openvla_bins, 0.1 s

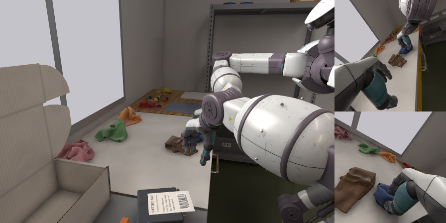R 157 105 1049, -14 89 43, -67 -40 63, 20, tips 21 37 154, 30 78 155, 6 78 155. L 102 144 725, -5 92 40, 41 38 -83, 55, tips 21 -20 153, 30 -96 155, 5 -96 155. Base. Camera 1273, 1 -95 -31

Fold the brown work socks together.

128 128 128 128 128 128 71 128 125 128 128 131 128 128 131 128 128 128 128 128 128 128 118 128 128 128 128 128 128 128 128 128 128 128 128
